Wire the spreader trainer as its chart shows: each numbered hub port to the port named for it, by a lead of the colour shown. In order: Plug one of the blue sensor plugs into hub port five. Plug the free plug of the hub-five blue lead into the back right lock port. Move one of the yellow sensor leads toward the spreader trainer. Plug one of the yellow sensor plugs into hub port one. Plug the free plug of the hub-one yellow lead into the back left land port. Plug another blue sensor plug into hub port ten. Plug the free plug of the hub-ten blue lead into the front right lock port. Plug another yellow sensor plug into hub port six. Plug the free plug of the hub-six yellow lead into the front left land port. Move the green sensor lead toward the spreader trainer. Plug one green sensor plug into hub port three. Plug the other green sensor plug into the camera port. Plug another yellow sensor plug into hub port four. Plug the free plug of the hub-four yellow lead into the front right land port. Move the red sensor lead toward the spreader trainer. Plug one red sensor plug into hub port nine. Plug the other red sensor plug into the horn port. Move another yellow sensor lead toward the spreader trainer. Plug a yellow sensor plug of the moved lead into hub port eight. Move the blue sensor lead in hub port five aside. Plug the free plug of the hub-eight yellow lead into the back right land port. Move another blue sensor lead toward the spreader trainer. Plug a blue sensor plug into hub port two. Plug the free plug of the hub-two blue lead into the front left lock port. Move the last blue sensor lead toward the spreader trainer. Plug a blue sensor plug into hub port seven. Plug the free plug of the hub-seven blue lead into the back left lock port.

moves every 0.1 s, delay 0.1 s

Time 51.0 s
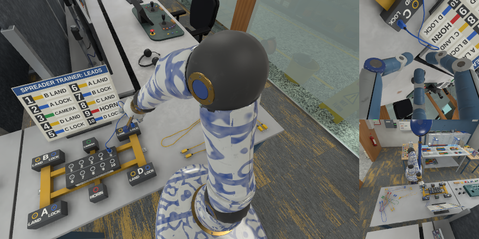C554 R449638363456578545446437556023t500481647i517510646m483510647e515532293

Rt500471506i525514506m475515506
Rt500451503i541524503m458525503
Rt500452497i544526497m455526497
Rt500467494i531518494
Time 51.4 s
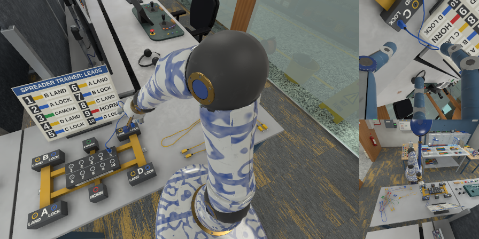C554 R449638363456578545446437556096t500442652i547527652m452528653e515532294

Rt500484495
Rm494503497
hold
Rt500499500
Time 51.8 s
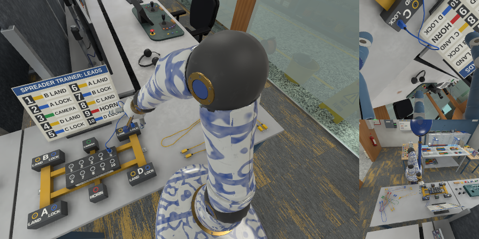C554 R449638363456578545446437556142t500419646i570541647m430541647e515532294

hold
R504501500498500499500t500508500i496498500m504498500
R514504499495500496500t500513500i491495500m509495500
R527506499492501493500t500512500i490494500m510494500
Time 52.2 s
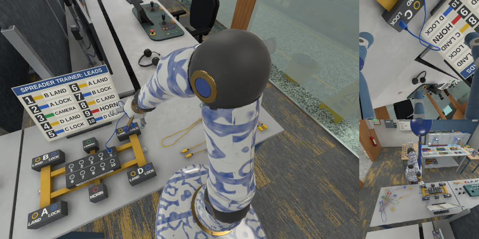C554 R450639363457579543445439557140t500423647i568539647m432540647e516532294

R537508497489501490500t500508500i490494500m510494500
R543510496487500488500t500506500i490494500m510494500
R544512497486500488500t500505500i490494500m510494500
R545513497486500487500t500505500i490494500m510494500
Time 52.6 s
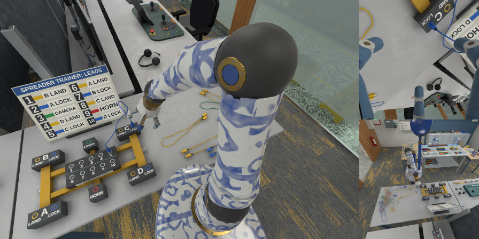C554 R467643361471591530438458566112t500435647i554532647m445532647e525531298

R546514496486501487500t500506500i490494500m510494500
R546518496486501487500t500507500i490494500m510494500
R545524497487501487500t500508500i490494498m510494499e508510525
R539532498488501488500t500509500i490494494m510494495
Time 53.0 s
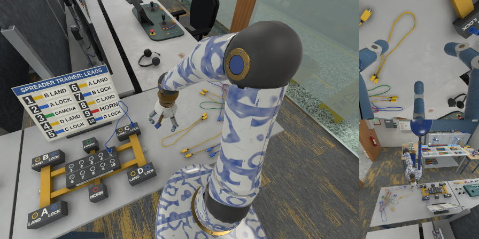C554 R487650359488599511433483573088t500442647i542524647m457525647e529533303

R530541498491501490500t500509500i490494490m511494491
R519547499494500493500t500509500i489494488m511494487
R510550499t500510496i490494492m510495491
R504546499t500511491i490495496m509495495
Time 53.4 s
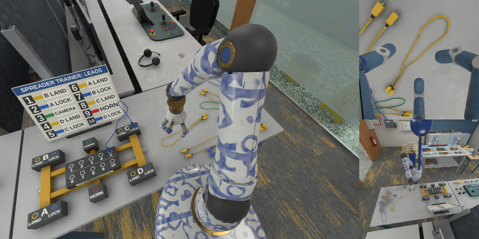C554 R498668358499600499432500574059t500454647i528516635m471516636e530540317

R500537499t500512488i492495499m509495499
R499525499t500512490i495497499m505497499
R500512500t500510494i495497499m505497499
Rt500507498
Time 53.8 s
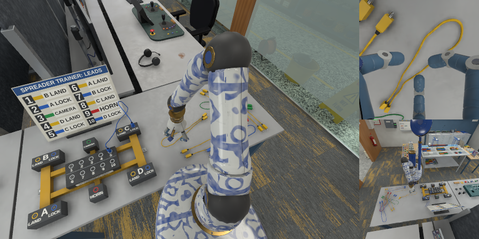C554 R498683358500600499432501574035t500470634i520511633m480512633e525549328

Rt500505499i498499500
Rt500505500m501499500
Rt500506500
Rt500504499i497498498m503498498
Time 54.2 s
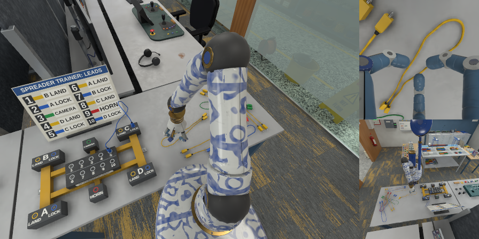C554 R498683358500600500432500574026t500477633i517510633m482510632e525549329

Rt500502500i499500500m501500500
hold
Ri501501501m499501501
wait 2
R500508500
R499516501
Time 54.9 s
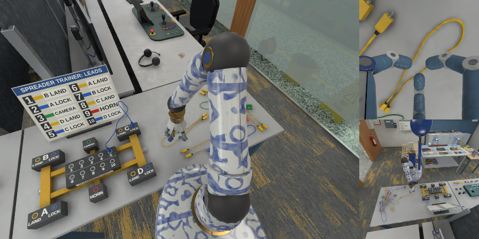C554 R498683358500600500432500574023t500480633i517510633m483510632e525549329

R499518501
R499516500
R499513500
R500511500
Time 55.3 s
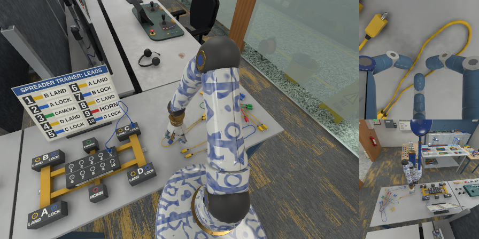C554 R498690358500600499432500574024t500480633i517510633m483510632e522554333

R500510500
R500509500
R500505500
hold
